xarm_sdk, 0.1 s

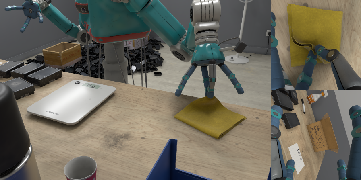R 374 -70 1072, 32 94 -10, 88 -26 38, 126, tips 0 -73 123, 72 0 123, 0 72 123, -72 0 123. L -91 658 955, 15 48 -87, 25 83 50, 0, tips 0 7 126, 82 0 119, 0 -6 128, -82 0 119. Camera 270 1145 1263, -28 -85 -46, -95 32 -3
right.set_servo_cartesian([373.7, -70.0, 1072.0, 105.2, -66.5, 147.0])
right.set_gripper_position(850)
right.move_thumb(0.0, -72.5, 123.2)
right.move_index(72.4, 0.0, 123.3)
right.move_middle(0.0, 72.4, 123.3)
right.move_ring(-72.4, 0.0, 123.3)
left.set_servo_cartesian([-90.9, 657.6, 954.7, 150.1, 0.2, 163.3])
left.set_gripper_position(0)
left.move_thumb(0.0, 6.8, 125.9)
left.move_index(81.6, 0.0, 119.2)
left.move_middle(0.0, -5.6, 127.6)
left.move_ring(-81.6, 0.0, 119.2)

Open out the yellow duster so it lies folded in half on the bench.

right.set_servo_cartesian([373.9, -70.0, 1071.9, 105.1, -66.5, 147.0])
left.set_servo_cartesian([-89.8, 663.9, 955.7, 150.1, 0.2, 163.3])
left.move_thumb(0.0, -8.4, 117.2)
left.move_index(78.6, 0.0, 120.3)
left.move_middle(0.0, 17.6, 115.9)
left.move_ring(-78.6, 0.0, 120.3)
